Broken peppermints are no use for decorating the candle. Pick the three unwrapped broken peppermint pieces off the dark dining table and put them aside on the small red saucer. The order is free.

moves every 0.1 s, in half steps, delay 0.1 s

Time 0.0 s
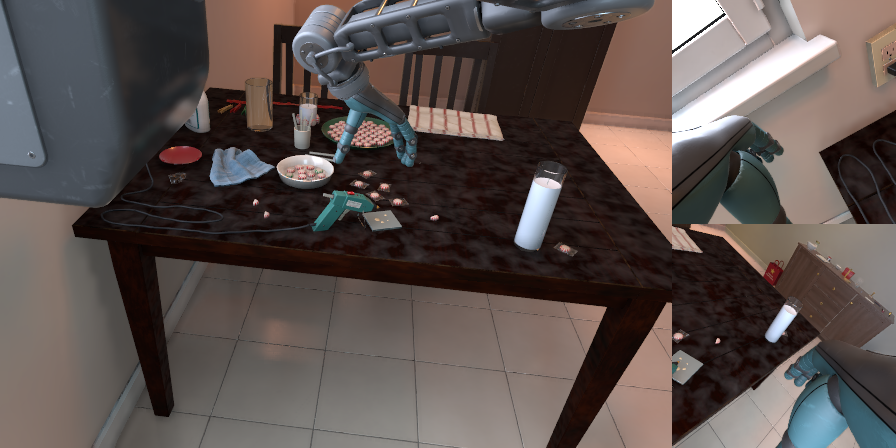C533 R520590446497600501597503526096t515488623i521606624m504606625r487607622e562508385 L402602472505600505600496497096t515512623i521394624m504394625r487393622e357516426

hold
Lm500502500
Li498500500m500519499r500511501
Li496500500m500544485r500542494
Li495500500m502555462r502563467
Lm502540457r503550448
Li498500500m502517470r502522456
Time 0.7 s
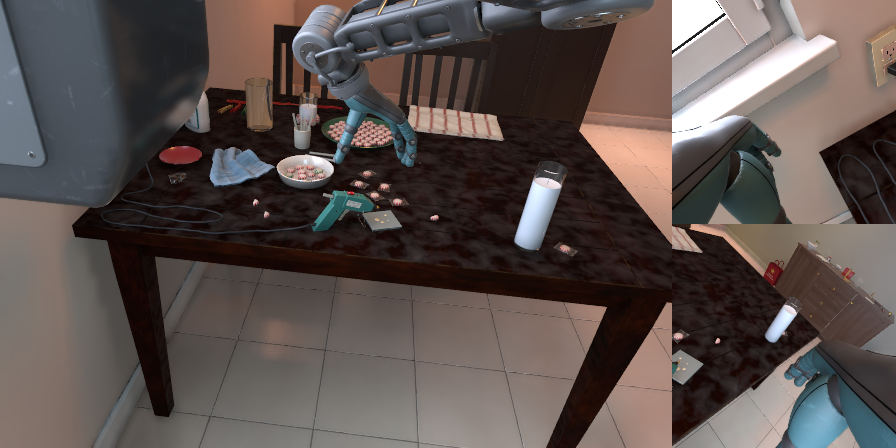C533 R520590446497600501597503526096t515488623i521606624m504606625r487607622e562508385 L402602472505600505600496497073t515512623i516395624m505453591r489457590e357516426

Lr501502478
Lm500501494r500500492
Lm500500495
Lr500500498 B501500498
B503500493
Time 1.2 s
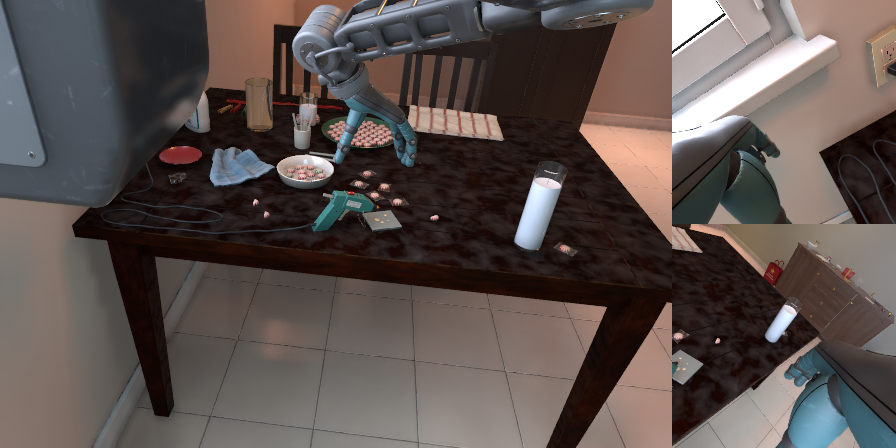C533 R520590446497600501597503526096t515488623i521606624m504606625r487607622e562508385 L402602472505600505600496497072t515512623i515394624m506457575r490460567e357516426

B506500485
B510500478
B513500470
B516501463
B520502456
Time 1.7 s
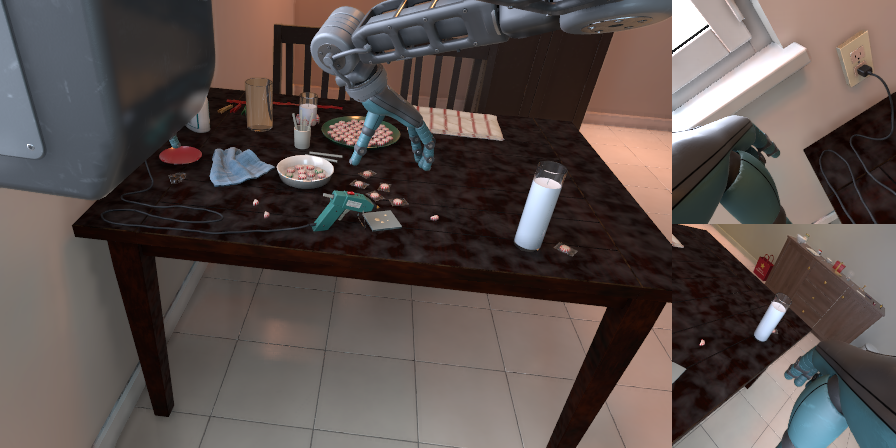C533 R528590444497600502598503518096t515488623i521606624m504606625r487607622e566508381 L414602479505600505599496490072t515512623i515394624m506456574r490460566e363516434

B524502451
B527503445
B530505439
B532507433
B535509428
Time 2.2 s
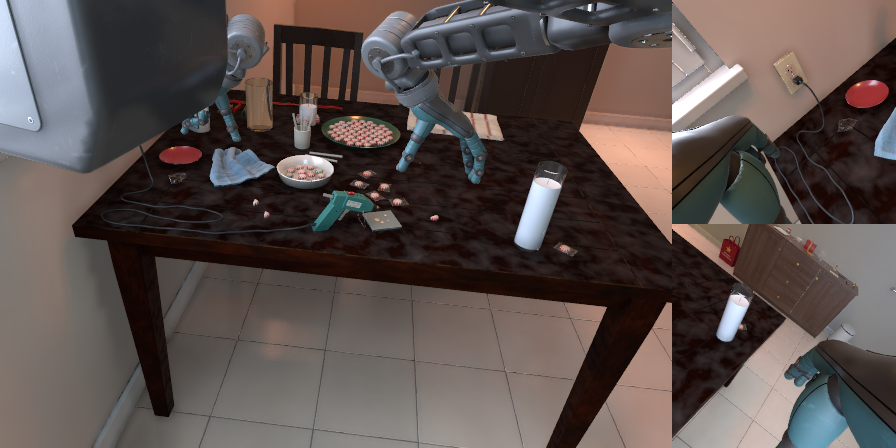C533 R549590437497600502600503499096t515488623i521606624m504606625r487607622e573508368 L443602494506600504595496470072t515512623i515394624m506456574r490460566e384516459

B538511425
B540514422
B541518419
B541521416
B541524414
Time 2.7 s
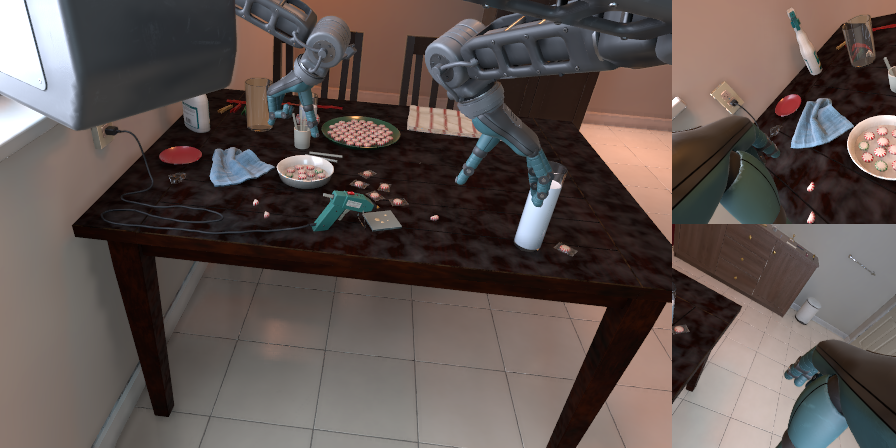C533 R573590422498600503594503467096t515488623i521606624m504606625r487607622e574508347 L491602509506600502581496442072t515512623i515394624m506456574r490460566e427516496

B540527413
B538529413
B536531414
B533533415
B530534417
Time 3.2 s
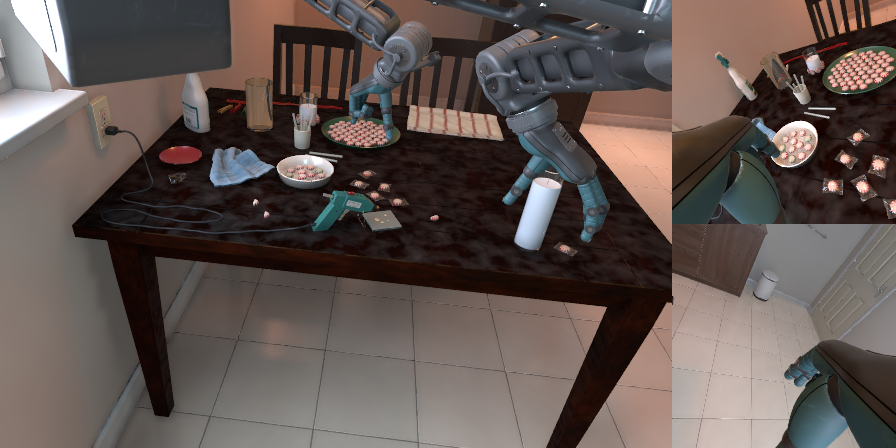C533 R583590405499600503581503442096t515488623i521606624m504606625r487607622e565508334 L529602512507600500561496421072t515512623i515394624m506456574r490460566e460516516

B526534420
B523534422
B520533426
B516532430
B513529435
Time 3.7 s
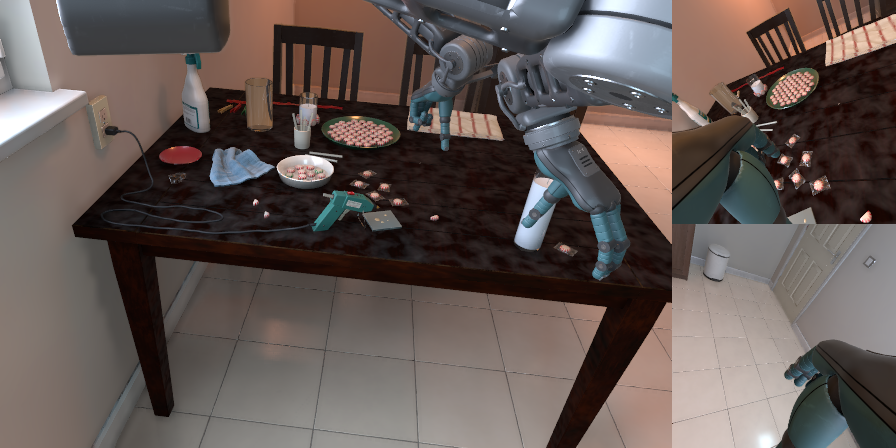C533 R581590386500600504561503421096t515488623i521606624m504606625r487607622e544508324 L560602504506600498536496407072t515512623i515394624m506456574r490460566e497516528

B511526440
B508524445
B506522451
B505518458
B503515465
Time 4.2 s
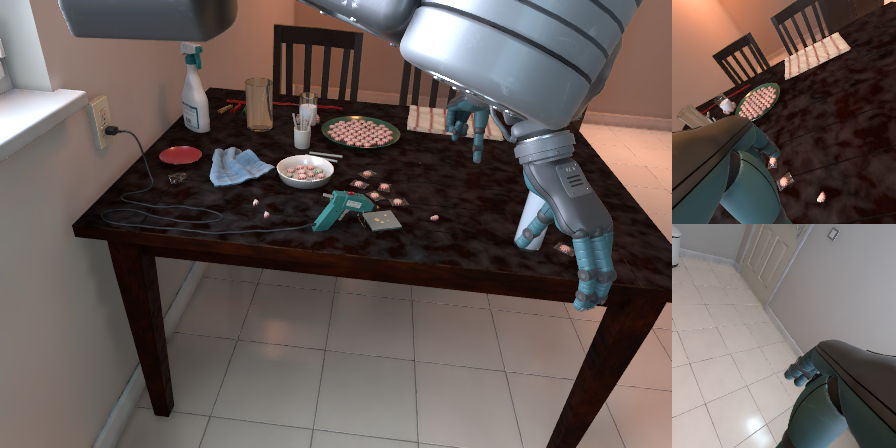C533 R573590373501600503544503410096t515488623i521606624m504606625r487607622e523508319 L576602493506600497517496401072t515512623i515394624m506456574r490460566e520516529

B502511472
B502508480
B501505487
hold
hold
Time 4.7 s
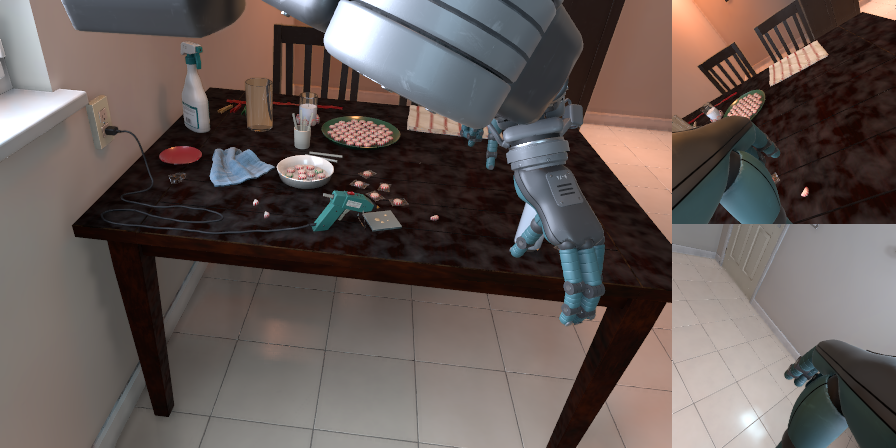C533 R568590367501600503536503407096t515488623i521606624m504606625r487607622e513508318 L581602487505600496508496400072t515512623i515394624m506456574r490460566e530516527

hold
hold
hold
L499510504503496499500t500490502i500510502
L496520509504494498500t500488502i500511502
L494530513504490498500t500487501i500513500
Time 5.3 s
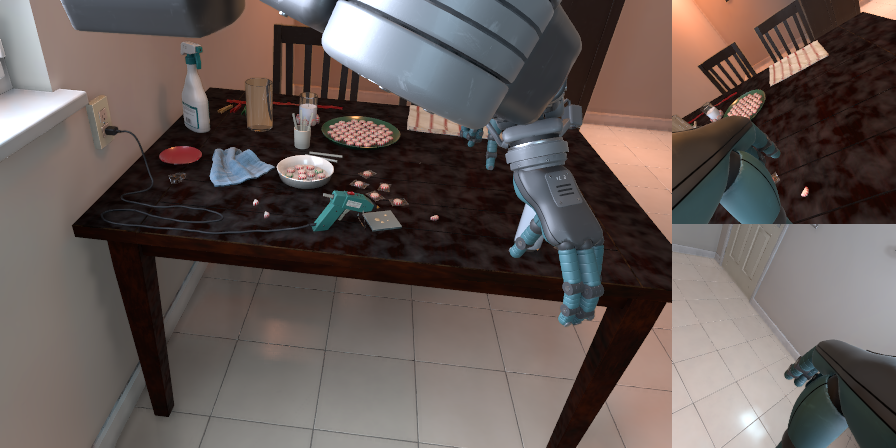C533 R568590367501600503536503407096t515488623i521606624m504606625r487607622e513508318 L581603487506600497510496401068t515510624i515397625m506456574r490460566e530517526

L493536517507488497500t500491497i500511493
L492542519508486496500t500491492i500511488
L489546519508486496500t500489485i501511484
L488552521509484497500t501490485i501510489
L485556521511482495500t501489489i501510494
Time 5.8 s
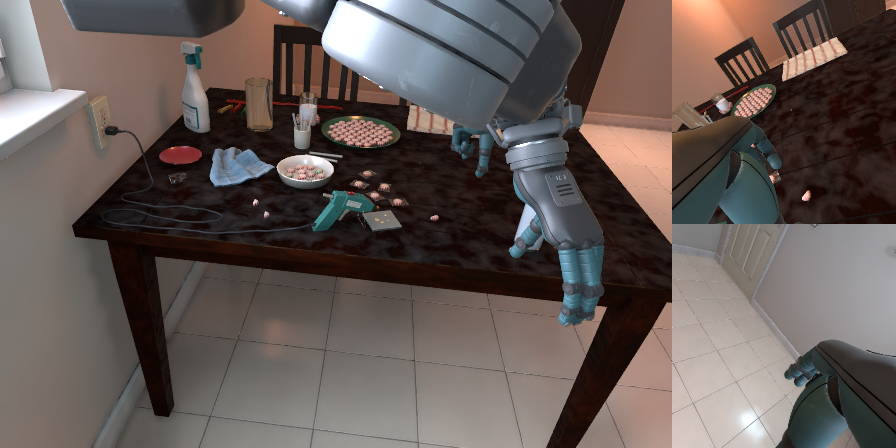C533 R568590367501600503536503407096t515488623i521606624m504606625r487607622e513508318 L579613492509600503521501402037t516490617i516420613m506456574r490460566e529522524

L482560519510480492500t501491496i500503499
L479560520510480492500t500497498i500501499m500500499r500500499
L478560519510480492500t500497500i500504500m501500500r500501500
L477560516510482492500m500500501r500500501
L477560513508482491500t500498500m500500501r500500501
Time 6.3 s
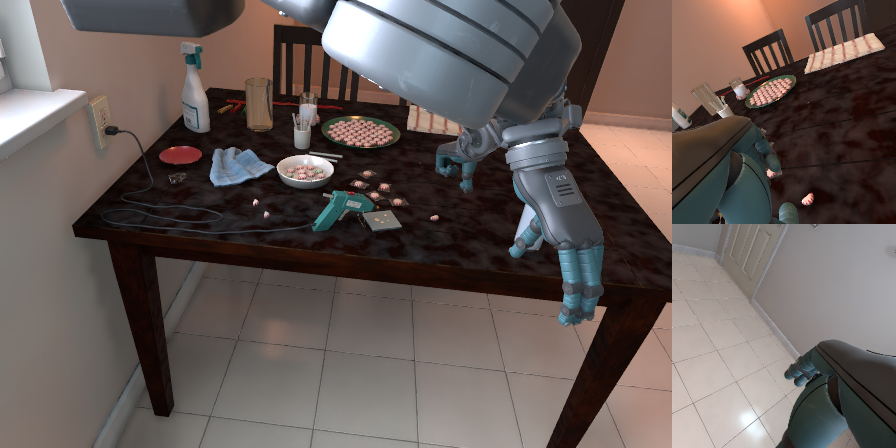C533 R568590367501600503536503407096t515488623i521606624m504606625r487607622e513508318 L575628498512598514538509408022t517479607i517428608m506456574r490460566e527532518

L478556511507482493500i500501500
L479552510507484493500t500498499i500503499m500500498r500500499
L480546508507486493500t500498500i500501500m500500499
L482542505507486493500t500498499i500502499
L484536501505488493500t501499500i500499500m500500501
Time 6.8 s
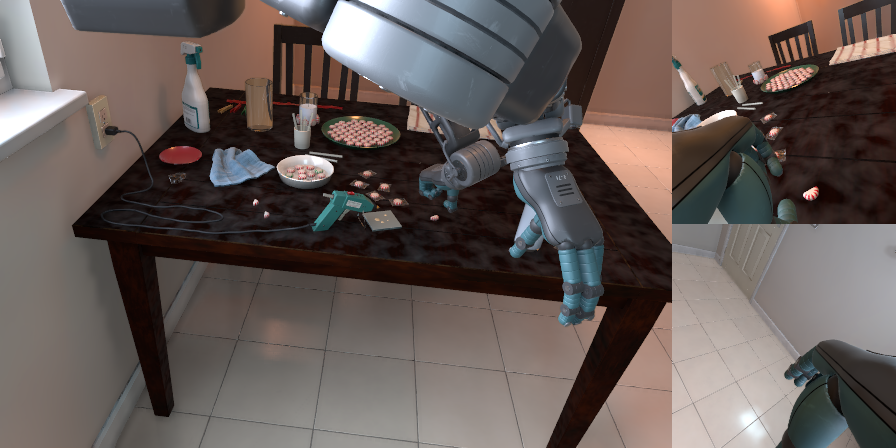C533 R568590367501600503536503407096t515488623i521606624m504606625r487607622e513508318 L569643501516596524552512416016t517476606i517433607m506457573r490460566e522542509

L487528501503492495500r500500501
L491522503502494497500
L494512501501496498500
L497504501
hold
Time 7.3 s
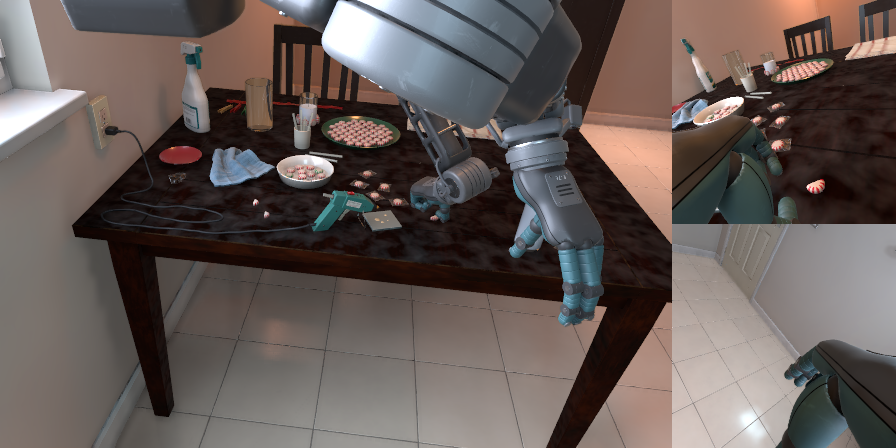C533 R568590367501600503536503407096t515488623i521606624m504606625r487607622e513508318 L566650502518594528559513420015t517475606i517432607m506457574r490460566e519547503

hold
L511514515500498500500
L521528529500496500500
L520532531500496500500
L511522520
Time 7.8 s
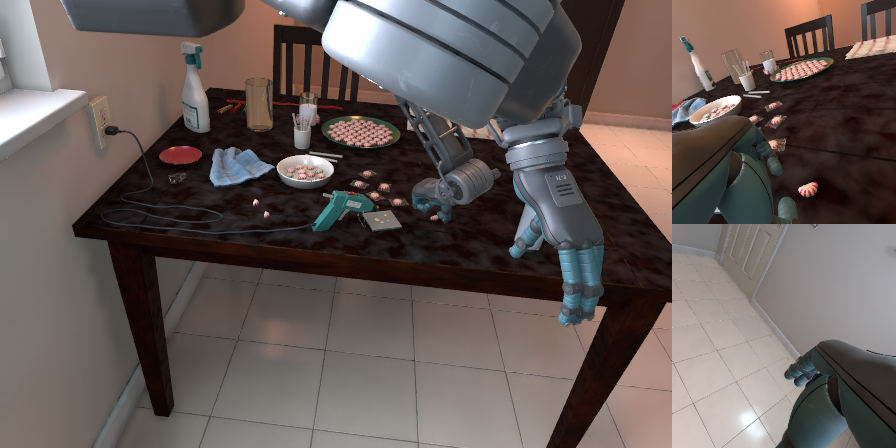C533 R568590367501600503536503407096t515488623i521606624m504606625r487607622e513508318 L568652505517594528560513421015t517475606i517432607m506457574r490460566e517550498

L503510509501498498500
hold
hold
hold
R500502500 L500498500e509498526
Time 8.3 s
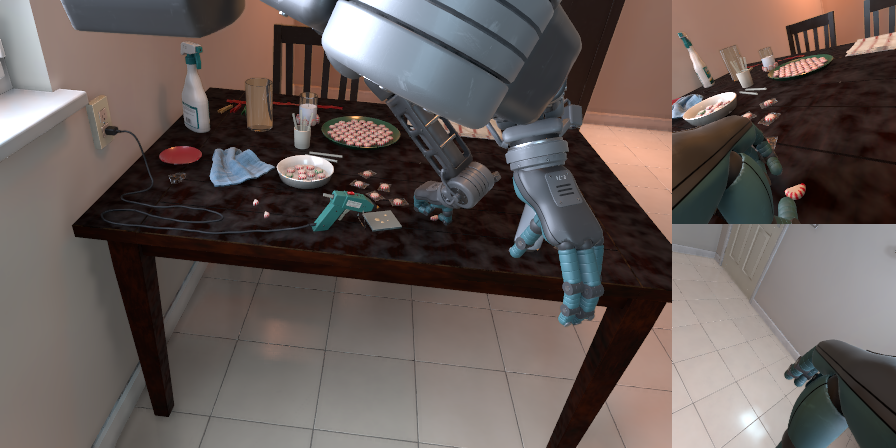C533 R568590367501600503536503407096t515488623i521606624m504606625r487607622e513508318 L570655508517594529562513422015t517475606i517432607m506457574r490460566e513553488

R500508500 Le518498549
R500514500e500514500 L501498503500500500500e521500558
R500520500e500522500 Le522502556
R500526500e500526500 Le519506554
R500530500e500530500 Le518508549
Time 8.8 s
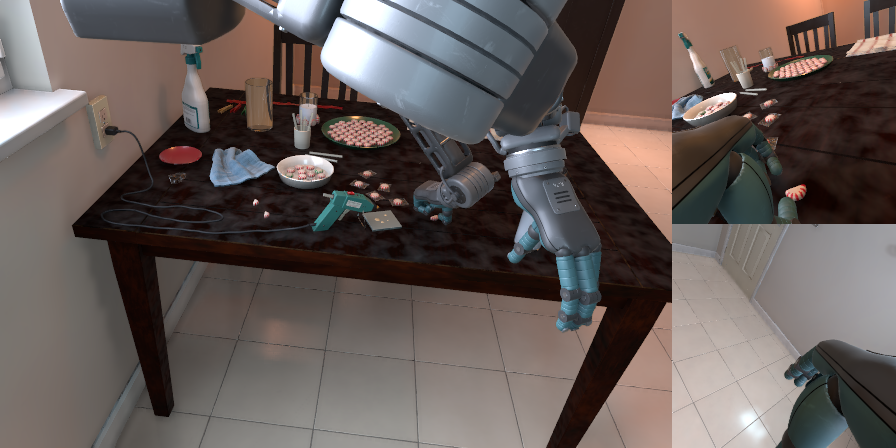C533 R568593367501600503536503407096t515488623i521606624m504606625r487607622e513512318 L569655508517594529562513422015t517475606i517432607m506457574r490460566e518553501

R500530500e500530500 Le514510543
R500528500e500530500 L500500500e512510535
R500526500e500526500 Le510510528
R500520500e500522500 Le507510522
R500514500e502514501 L500502500
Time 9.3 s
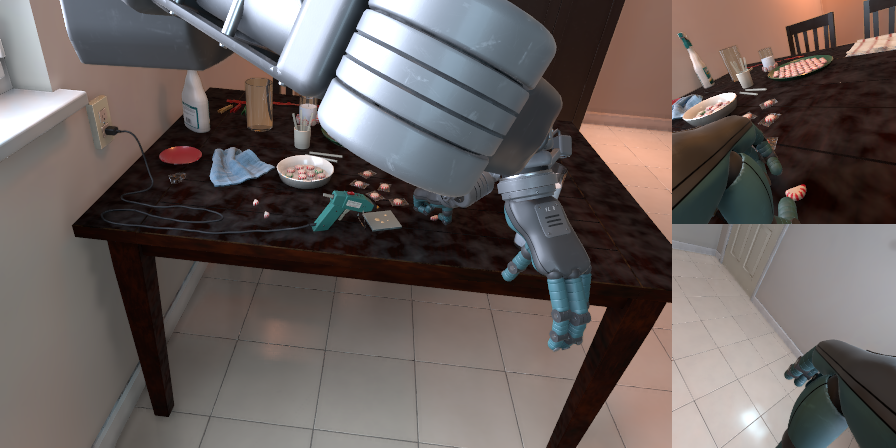C533 R568600367501600503536503407096t515488623i521606624m504606625r487607622e513519318 L569655508517594529562513422015t517475606i517432607m506457574r490460566e520555509

R500508500e500508500
hold
hold
hold
hold
L505510511
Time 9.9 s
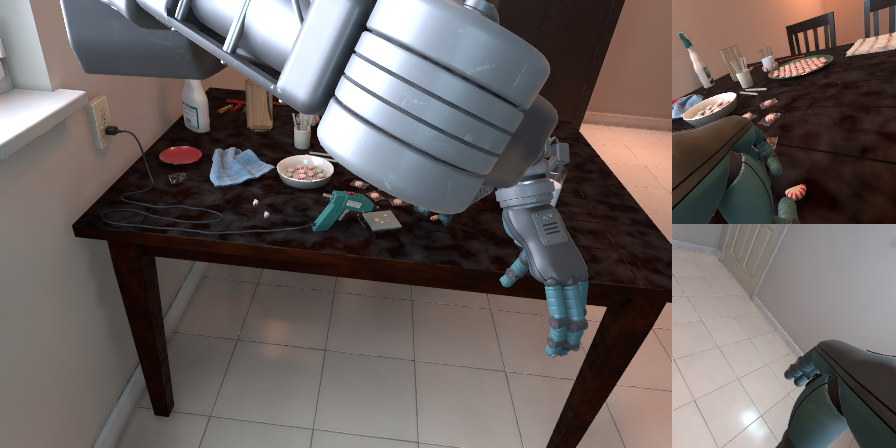C533 R568602367501600503536503407096t515488623i521606624m504606625r487607622e513521318 L569655508517594529562513422015t517475606i517432607m506457574r490460566e521556511

L511520520
L509526516
L505524506
L502520501500500500500
L500514500
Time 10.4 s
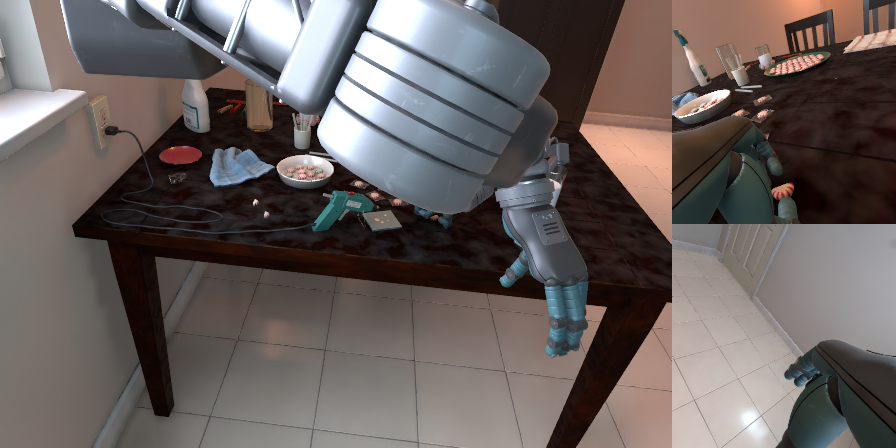C533 R568602367501600503536503407096t515488623i521606624m504606625r487607622e513521318 L571660511517594529562513422015t518474606i517432607m506457574r490460566e519559506

hold
Lt500503503
Lt500504503
Lt499505503
Lt500499503i500505500
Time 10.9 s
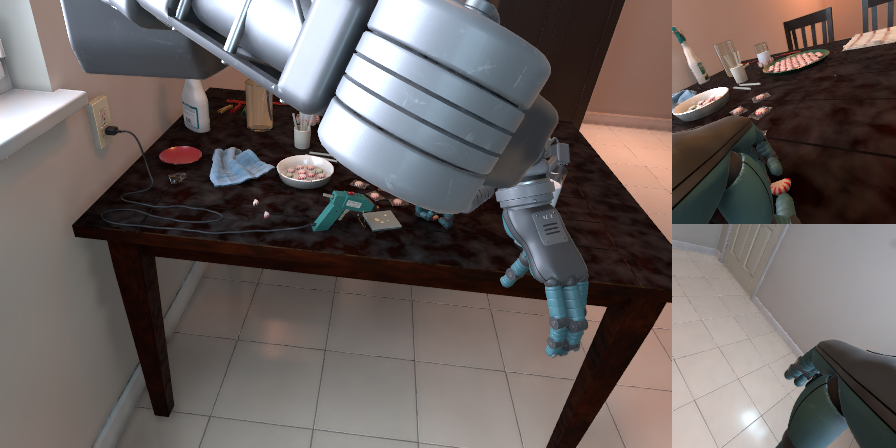C533 R568602367501600503536503407096t515488623i521606624m504606625r487607622e513521318 L572660510518594528562512422012t517472604i517432607m506457574r490460566e519559505

L495506504
L493502503i501505500
L494502505503498502500t500499502i500505500
Lt500498501i501505500
Lt500497501i501505500
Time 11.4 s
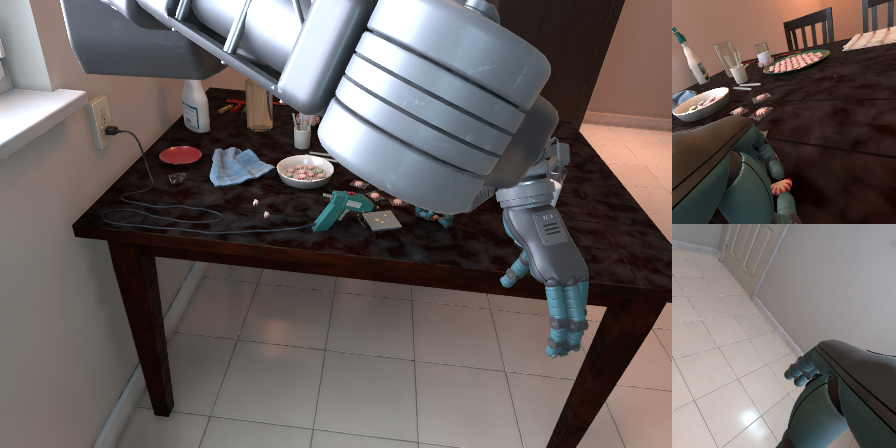C533 R568602367501600503536503407096t515488623i521606624m504606625r487607622e513521318 L572660511517594528562512422008t518470606i518438608m506457574r490460566e519559506

Lt500497501i501505500
Lt499497501i500505500
Lt499497501i500505500
Lt499500500i500501499r500500499
Lt500498498i501503497m500500497r500500497
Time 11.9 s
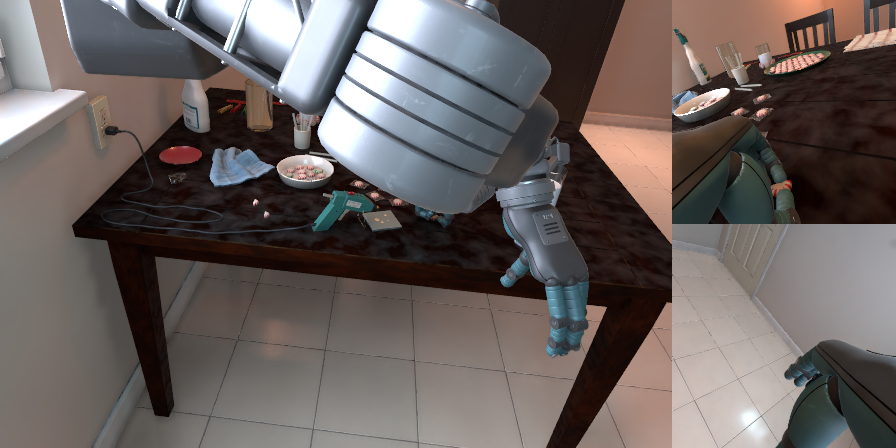C533 R568602367501600503536503407096t515488623i521606624m504606625r487607622e513521318 L572660511517594529562513423001t518467606i518444608m506457574r490460566e519559505

hold
L497502501t500497499i501504498m500500497r500500497
L496492502m500500497r500500497
L495480504m500500497r500500497
L493462510i500504499m500500497r500500497
